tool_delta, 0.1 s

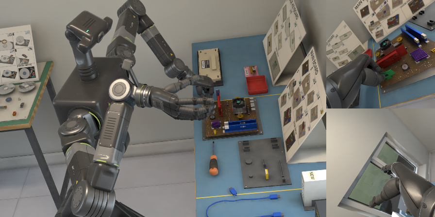R -22 783 1127, 97 -1 26, 26 5 -96, 96, tips 15 -12 123, 21 106 124, 4 106 125, -13 107 122, -28 104 102. L -16 1369 1895, 11 99 2, -99 11 -6, 0, tips 15 -40 124, 17 -51 125, 6 -45 63, -10 -43 56, -22 -42 51. Base. Camera 1435, -10 59 80, 99 16 0

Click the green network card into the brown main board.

R500500500500500500500 L500500504500499500500t501491497i502511496m500500500r500501500l500500500 B500500500
